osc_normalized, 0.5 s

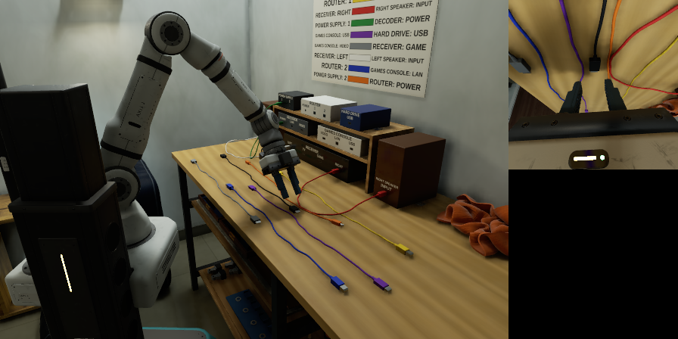R 170 -467 59, -46 -34 -82, 59 -81 1, 36. Base. Camera -763 -423 491, 93 6 -36, 5 -100 -3

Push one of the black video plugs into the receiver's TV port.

[0.004, -0.027, -0.220, 0.000, 0.001, -0.149, 0.35, 0.000, 0.000, 0.000]
